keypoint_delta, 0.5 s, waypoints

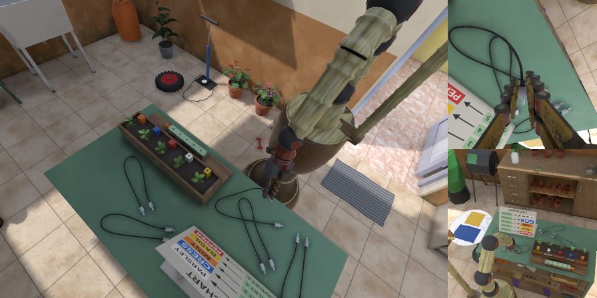R 255 790 303, -5 94 -33, 95 14 27, 13. Base. Camera 920, 8 84 54, 100 -9 0

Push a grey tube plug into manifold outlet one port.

R476508580482473460454455420
